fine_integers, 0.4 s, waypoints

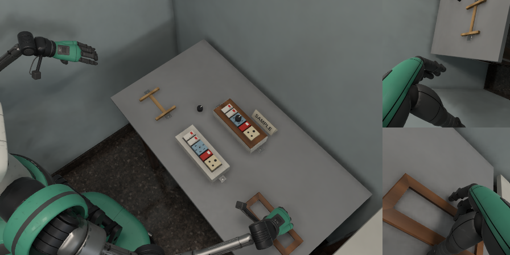R 468 -648 11, -1 0 -100, 96 -27 -1, 69, tips 15 -10 124, 15 104 124, 6 44 74, -10 40 66, -21 39 59. L 517 265 182, 34 25 -91, -59 81 0, 96, tips 15 12 123, 21 -106 124, 4 -106 125, -13 -107 122, -28 -104 102. Base. Camera 144 -610 1169, 35 31 -88, 60 -80 -5
46790,-64821,1085,-24940,-18974,84,6918,1489,-1026,12357,1497,10427,12375,649,4357,7375,-962,4026,6592,-2114,3904,5940,51702,26466,18170,-8482,25868,1807,9600,1506,1199,12309,2111,-10566,12424,398,-10620,12530,-1256,-10690,12154,-2812,-10439,10221,0,0,0

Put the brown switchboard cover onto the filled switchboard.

46724,-64805,672,-24861,-18913,181,4479,1485,82,12412,1467,9275,12514,650,4345,7367,-967,4026,6560,-2091,3898,5944,51743,26408,18139,-8480,25872,1818,9600,1504,1195,12310,2112,-10562,12425,398,-10616,12531,-1257,-10692,12153,-2813,-10437,10222,-2,-2,0
